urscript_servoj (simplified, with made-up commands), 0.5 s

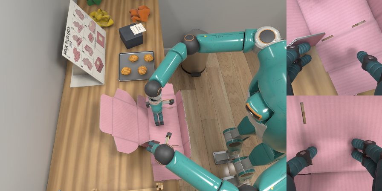R joints 90 39 -65 72 86 -92 -35, 550 -108 20, -10 3 -99, 7 100 2, 59, tips 0 -39 145, 12 37 146, -12 38 147. L joints 87 47 -59 74 98 -80 10, 575 90 62, -3 -39 -92, -84 51 -18, 80, tips 0 49 146, 12 -48 146, -12 -49 147. Torso joints 448. Base. Camera 653 468 1115, -3 -54 -84, -99 15 -5
right: servoj([1.5735, 0.6890, -1.1375, 1.2643, 1.5072, -1.6141, -0.6130])
right: rq_move(135)
right: set_thumb([0.000, -0.039, 0.145])
right: set_index([0.012, 0.037, 0.146])
right: set_middle([-0.012, 0.038, 0.147])
left: servoj([1.5238, 0.8152, -1.0262, 1.2955, 1.7072, -1.3927, 0.1801])
left: rq_move(93)
left: set_thumb([0.000, 0.049, 0.146])
left: set_index([0.012, -0.048, 0.146])
left: set_middle([-0.012, -0.049, 0.147])
set_torso([0.448])
set_base([0.000, 0.000, 0.0000])

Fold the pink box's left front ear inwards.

right: servoj([1.5734, 0.6609, -1.1617, 1.2292, 1.4993, -1.6286, -0.6202])
right: rq_move(124)
right: set_index([0.012, 0.038, 0.146])
right: set_middle([-0.012, 0.047, 0.149])
left: servoj([1.4586, 1.1143, -1.0473, 1.7950, 1.6409, -1.4579, 0.6766])
left: set_index([0.012, -0.048, 0.147])
set_torso([0.447])
